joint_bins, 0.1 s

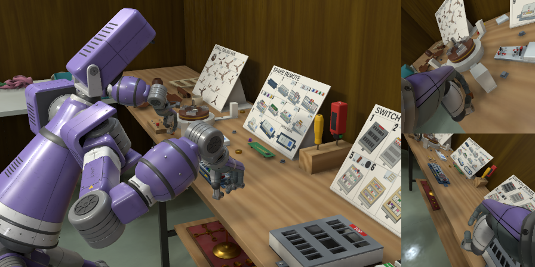R joints 148 127 -87 128 103 -81 -15, 290 -437 128, 0 0 -100, 95 31 0, 7, tips 18 31 106, 18 63 108, 6 43 74, -10 40 66. L joints 125 59 -98 102 51 -80 91, 590 331 20, 1 0 -100, -75 -66 0, 0, tips 18 -35 106, 21 -54 108, 7 -44 64, -10 -42 56. Torso joints 294. Base. Camera -377 -1320 696, 53 78 -34, 82 -57 -3

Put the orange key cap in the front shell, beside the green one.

128 128 129 128 129 127 128 20 128 128 128 128 128 128 128 128 128 128 128 128 137 130 128 132 134 128 117 1 128 128 128 128 128 128 128 128 128 128 128 128 127 128 128 128
